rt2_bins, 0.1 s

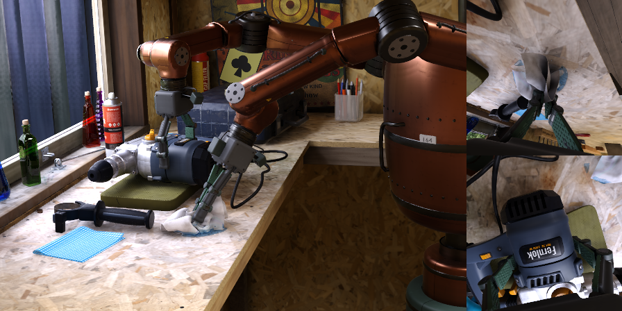R 657 -366 88, -2 -1 -100, 85 53 -2, 121. L 749 -86 39, 54 -9 -84, 18 98 0, 4. Camera 1493 1330 587, -49 -83 -25, -86 51 -3

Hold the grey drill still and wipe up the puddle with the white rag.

0 128 128 128 128 128 128 48 131 135 139 128 128 128 255
